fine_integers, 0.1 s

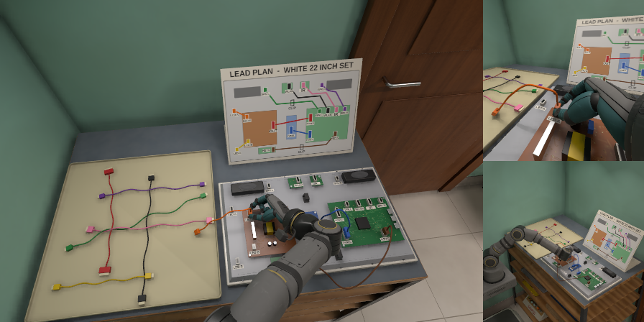R 542 -182 898, 13 72 -68, 99 -3 15, 0, tips 14 31 104, 14 50 105, 5 38 53. Base. Camera 208 -112 1601, 58 -7 -81, -12 -99 0
54154,-18196,89830,-17595,-18121,-9145,22,1401,3085,10366,1394,4953,10523,549,3780,5261,0,0,0

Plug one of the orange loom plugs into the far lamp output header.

54128,-17957,89012,-17570,-18156,-9064,55,1496,5917,8893,1922,1929,8811,546,3785,5259,1,20,0
